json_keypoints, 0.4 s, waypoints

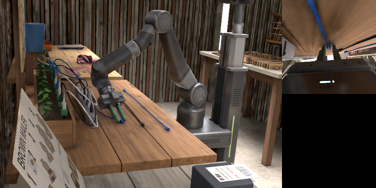R 506 241 816, -28 70 -66, -93 -38 0, 22. Base. Camera 843 1543 1275, -30 -92 -25, -95 30 5
{"arm": {"points": [540.1, 157.3, 895.0, 526.0, 249.3, 816.4, 486.8, 233.4, 816.2]}, "base": [0.0, 0.0, 0.000]}

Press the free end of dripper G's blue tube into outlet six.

{"arm": {"points": [540.8, 158.5, 896.3, 516.4, 245.4, 816.6, 497.5, 237.7, 816.6]}, "base": [0.3, -0.1, 0.001]}
